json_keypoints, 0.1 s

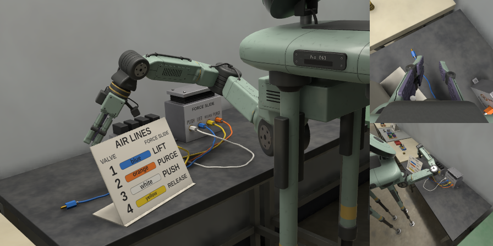R 640 359 175, 29 49 -82, 86 -51 1, 36. Base. Camera -536 954 593, 75 -60 -29, -64 -77 -7
{"arm": {"points": [604.5, 300.0, 273.4, 615.4, 372.8, 174.6, 663.8, 344.4, 175.0]}, "base": [0.0, 0.0, 0.000]}

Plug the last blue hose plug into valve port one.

{"arm": {"points": [606.8, 349.4, 246.5, 598.8, 408.6, 138.7, 651.6, 389.6, 138.9]}, "base": [0.2, 0.0, 0.000]}
